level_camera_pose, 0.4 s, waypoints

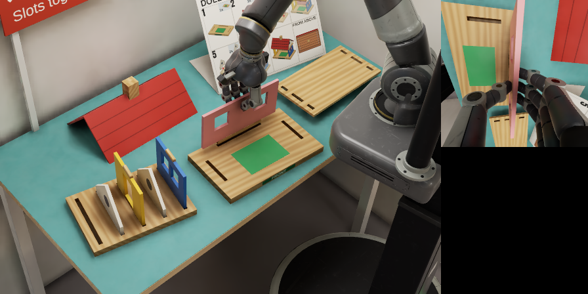R 99 1290 1434, -7 99 9, -60 -12 79, 3, tips 0 -15 175, 30 11 178, 0 11 178, -30 11 178. Camera 1443, 2 72 70, 100 -3 0
R525823608493599509440488579003t500500500i500500500m500500500r500500500

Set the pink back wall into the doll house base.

R525825608492599510440487579000t500524487i500487494m500487494r500487494
